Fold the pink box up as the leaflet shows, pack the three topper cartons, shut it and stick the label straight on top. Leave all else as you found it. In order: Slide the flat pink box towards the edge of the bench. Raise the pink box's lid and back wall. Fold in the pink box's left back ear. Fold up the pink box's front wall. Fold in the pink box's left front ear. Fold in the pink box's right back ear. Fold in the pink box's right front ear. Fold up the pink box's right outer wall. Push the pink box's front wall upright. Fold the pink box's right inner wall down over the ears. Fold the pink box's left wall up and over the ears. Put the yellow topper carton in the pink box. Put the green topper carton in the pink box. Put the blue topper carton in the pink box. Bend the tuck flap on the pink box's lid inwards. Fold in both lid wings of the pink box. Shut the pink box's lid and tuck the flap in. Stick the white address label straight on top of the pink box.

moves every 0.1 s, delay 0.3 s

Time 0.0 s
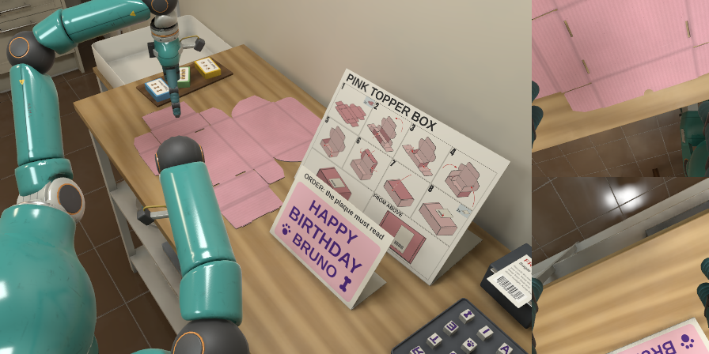C543 R462688393500600500483500598126t500425646i512574647m488574647e476644321 L443675504501600500518500402126t500575645i512426647m488426647e373640491

hold
R500497500e503504502 L500497500
R499491500e508509506 L499491500e500500507
R499483500e509507509 L499483500e501496511
R500476500500500499500e506500509 L500476500500500499500e502490510
R500471500e503495509 L500471500e504486507
R499472500e501492508 L499472500e504484505
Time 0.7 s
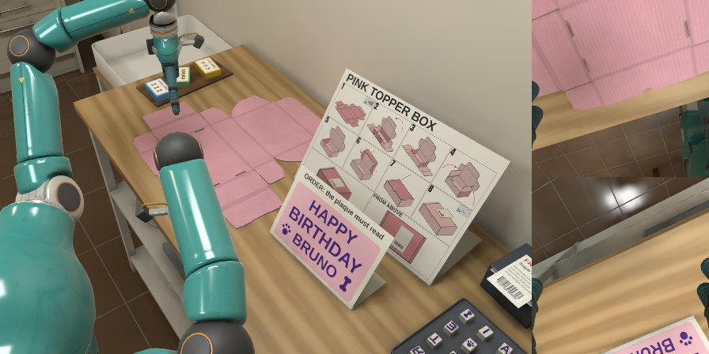C543 R462684393500600500483500598126t500425646i512574647m488574647e478646323 L442670504501600500518500402126t500575645i512426647m488426647e373640493

R500477500e500490506 L500476500e503483504
R500480500e499489504 L500479500e502483504
R500479500e499489505 L501479500e501482503
R501483500e500492504 L501484500e501483504
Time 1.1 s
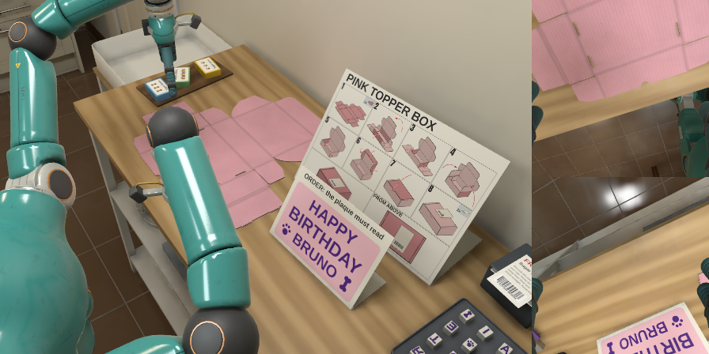C543 R462673393501600501483500599126t500425646i512574647m488574647e479644326 L442660504502600500518499402126t500575645i512426647m488426647e374635495

R502491500500500501500e501498503 L502491500500500501500e501488504
R501500501e502505503 L502499500e502496504
hold
R500500500 L500500500
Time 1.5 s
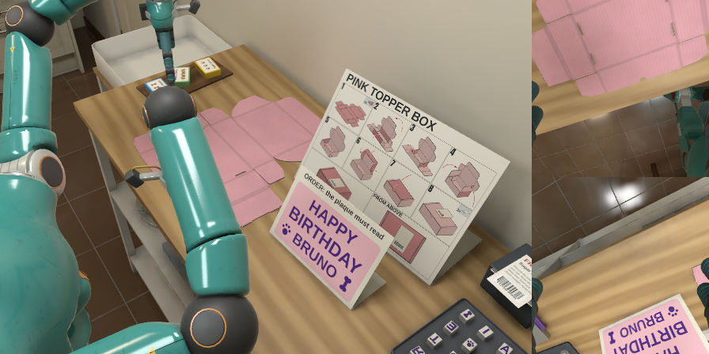C543 R462665393501600501483500599126t500425646i512574647m488574647e479640328 L442652504501600500518500402126t500575645i512426647m488426647e375626497

hold
hold
hold
hold
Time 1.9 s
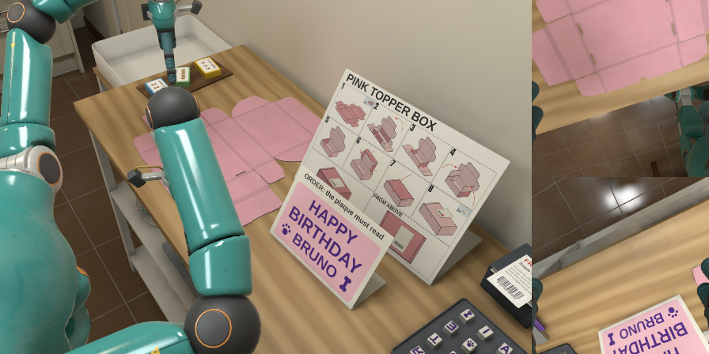C543 R462666393500600500483500599126t500425646i512574647m488574647e479641329 L443652504501600500518500402126t500575645i512426647m488426647e375626498

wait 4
B499501501
L500500500 B497504504
B493509508
B488514513
B484518518
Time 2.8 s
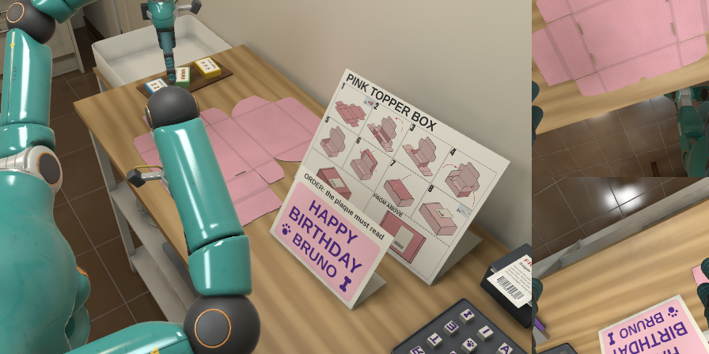C543 R462666393500600500483500599126t500425646i512574647m488574647e479641329 L443652504501600500518500402126t500575645i512426647m488426647e375626498

B480523522
B477526526
B474529529
B471532532
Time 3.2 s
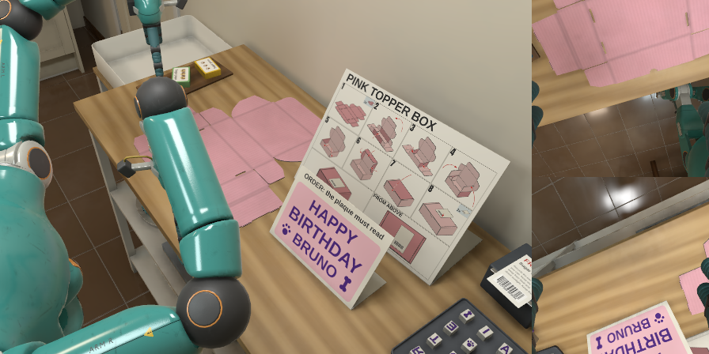C543 R455666402500600500478500598126t500425646i512574647m488574647e473641341 L430652513501600500523500403126t500575645i512426647m488426647e360626504

B470535533
B469536535
B468536536
B467536536
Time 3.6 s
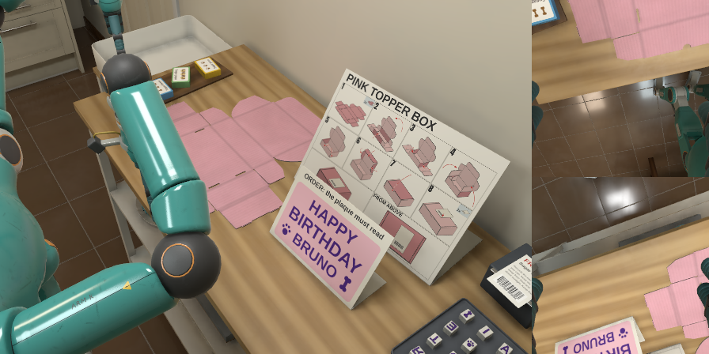C543 R437666420500600500470500595126t500425646i512574647m488574647e461641362 L403652528501600500531500405126t500575645i512426647m488426647e333626513

B468535535
B469534534
B471533532
B473531530
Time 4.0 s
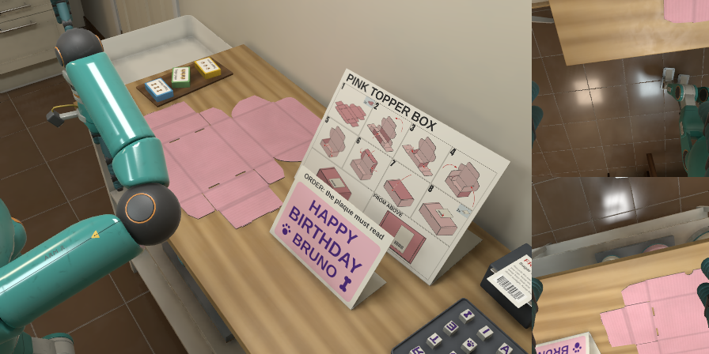C543 R414666440500600500460500592126t500425646i512574647m488574647e444641384 L368652543501600500541499409126t500575645i512426647m488426647e301626521

B476528527
B479524524
B483520520
B486516515
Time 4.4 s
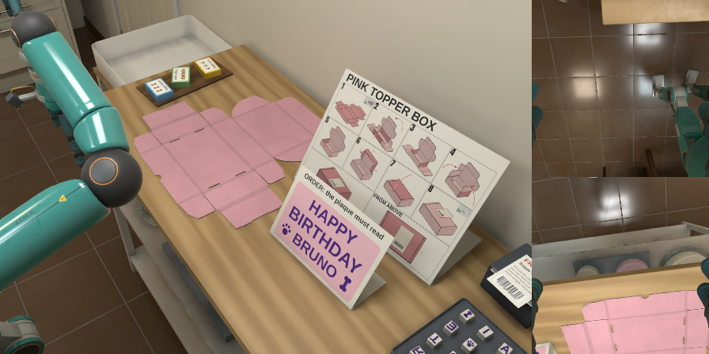C543 R395666453500600500452500588126t500425646i512574647m488574647e432641397 L341652552501600500549499413126t500575645i512426647m488426647e279626524

B491511510
B495506506
hold
hold
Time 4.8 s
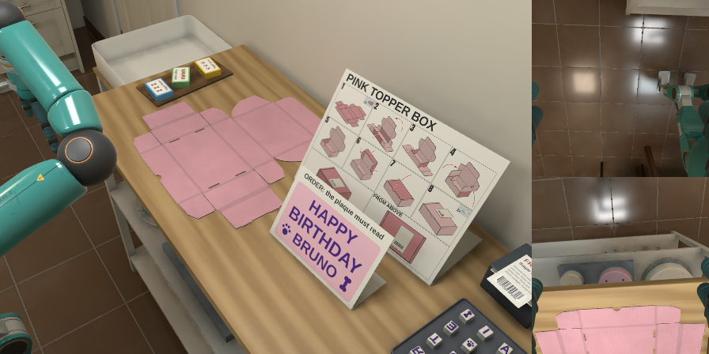C543 R380666461500600500447500585126t500425646i512574647m488574647e420641408 L320652557501600500554499416126t500575645i512426647m488426647e260626525

hold
hold
hold
L500500500
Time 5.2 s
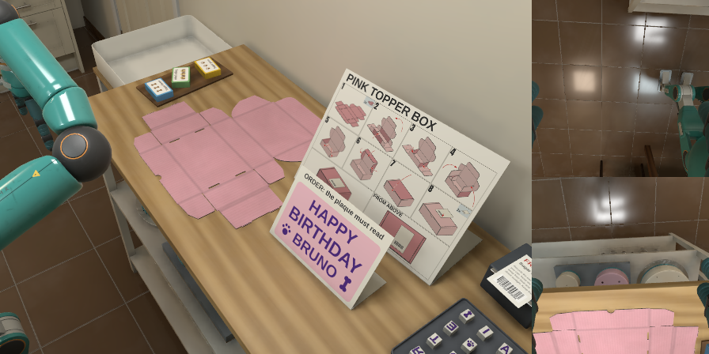C543 R378666463500600500446500584126t500425646i512574647m488574647e418641410 L317652557501600500555500416126t500575645i512426647m488426647e257626525

L503501500499499499500
L507503500498498496500
L512505500497496493500
L517506499495494490500
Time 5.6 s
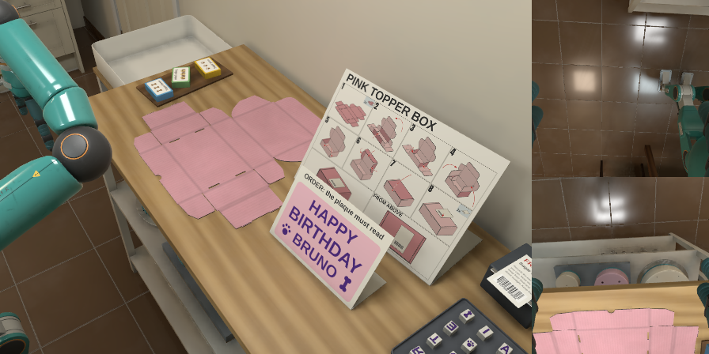C543 R378666463500600500446500584126t500425646i512574647m488574647e418641410 L317652557501600500555500416126t500575645i512426647m488426647e257626525

L523506499493492487500e499509506
L529507498490490485500e500510506
L534505497488487482500e501513509
L539503497484485480500e501518511
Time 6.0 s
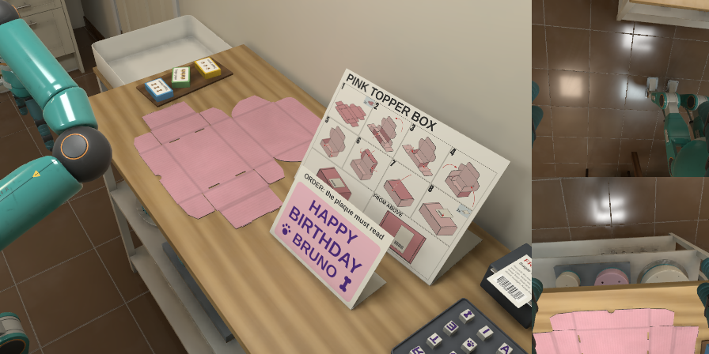C543 R378666463500600500446500584126t500425646i512574647m488574647e418641410 L323654557513599494560487421126t500575645i512426647m488426647e257630528

L543498496480483479500e503519512
L546494496476482479500
L548487497472480478500
L549481500466478478500e506525513
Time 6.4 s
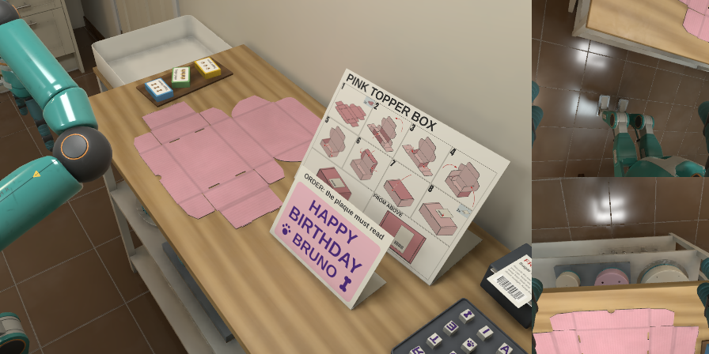C543 R378666463500600500446500584126t500425646i512574647m488574647e418641410 L339656555541589480566456440126t500575645i512426647m488426647e258636532

L549476504461478478500e509526514
L548471508456479480500e513527514
L545469515450479482500e513528512
L541467521445481483500e516529512
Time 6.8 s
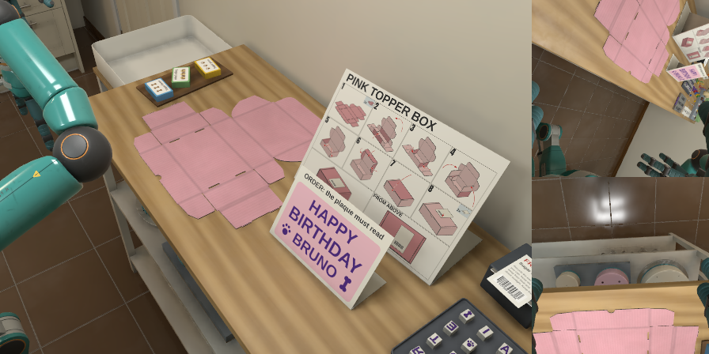C543 R378666463500600500446500584126t500425646i512574647m488574647e418641410 L360649553573557463558419490126t500575645i512426647m488426647e261647538

L537470529441484485500e519529511
L535475537437486486500e520527510
L534484543434489488500
L532495547431492490500
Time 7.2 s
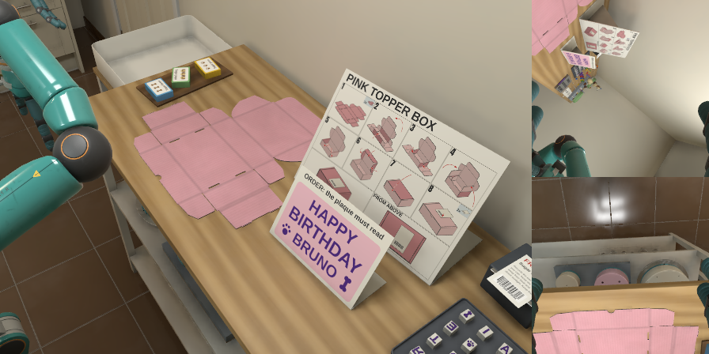C543 R378666463500600500446500584126t500425646i512574647m488574647e418641410 L377636558591513461534424556126t500575645i512426647m488426647e266656542

L532507549429494491500
L534521547430496492500
L536534541430498492500
L539542533433498493500
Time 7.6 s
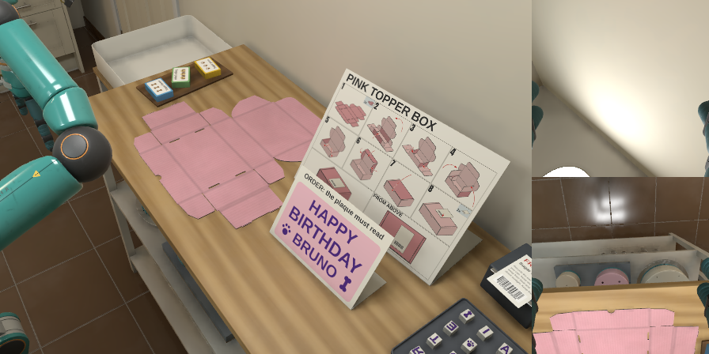C543 R378666463500600500446500584126t500425646i512574647m488574647e418641410 L392628576594470487515503599126t500575645i512426647m488426647e277668545

L541543523440497496500
L542539513447496498500
L541534502454496501500e537499497
L540532493459495503500e537494496
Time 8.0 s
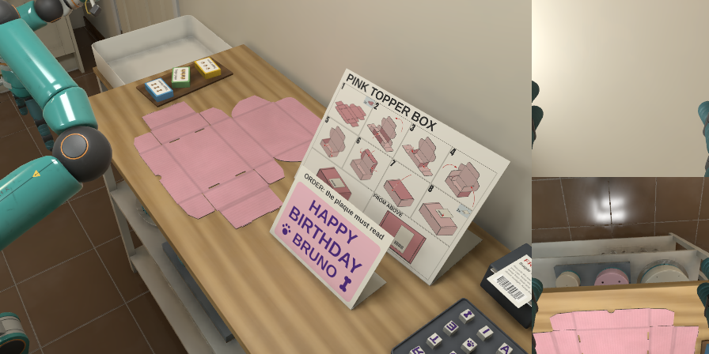C543 R378666463500600500446500584126t500425646i512574647m488574647e418641410 L408641594591468526517586549126t500575645i512426647m488426647e290678546

L537532486463494505500e535493494
L532534481469494507500e532495493
L527532477474495509500e529495492
L522531475477495510500e527494492
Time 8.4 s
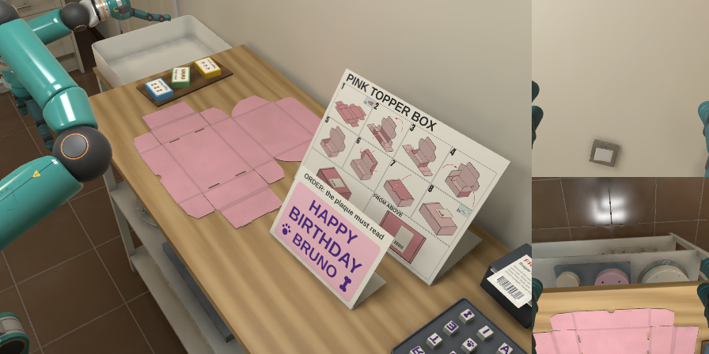C543 R378666463500600500446500584126t500425646i512574647m488574647e418641410 L428659595589499546514596475126t500575645i512426647m488426647e310678543

L518527474480494510500e525493492
L515524474483495510500e523494492
L512520474485495509500e520495491
L508516476487496508500e517494492
